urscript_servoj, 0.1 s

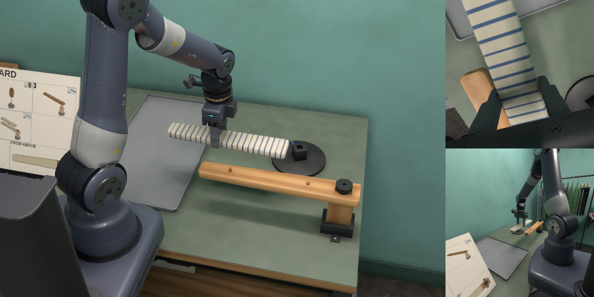R joints 29 25 104 0 51 -116, 387 -179 183, 1 0 -100, 100 -5 1, 51. Torso joints 542. Base. Camera -606 -467 1008, 74 21 -64, 25 -97 -2
servoj([0.5025, 0.4380, 1.8067, 0.0016, 0.8898, -2.0277])
rq_move(138)
set_torso([0.542])
set_base([0.000, 0.000, 0.0000])

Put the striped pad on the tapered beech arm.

servoj([0.5663, 0.4296, 1.8373, 0.0023, 0.8680, -2.1356])
rq_move(160)
set_base([0.000, 0.000, 0.0001])
